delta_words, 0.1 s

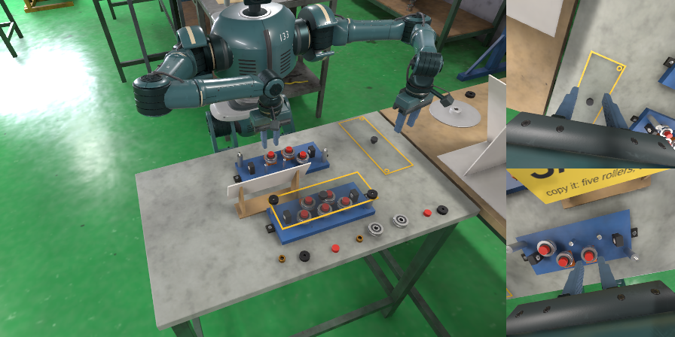R 30 684 771, 0 100 0, -94 0 -33, 27. L 450 665 814, 1 100 1, -87 1 -50, 45. Base. Camera 1656, -2 72 69, 100 3 0

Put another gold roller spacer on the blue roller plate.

R left 1 down 1 near 2 tipaway 0 L left 1 near 2 tipaway 0 B521478501
